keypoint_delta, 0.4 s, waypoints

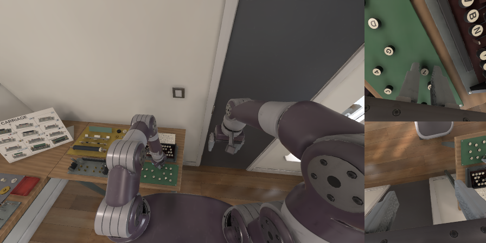R 172 485 286, 0 100 0, -100 0 9, 94. L -155 897 387, 0 100 0, 70 0 71, 22. Base. Camera 927, 0 74 67, 100 0 0

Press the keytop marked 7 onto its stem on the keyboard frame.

R500500501 L499503501503499498501500500 B500500500
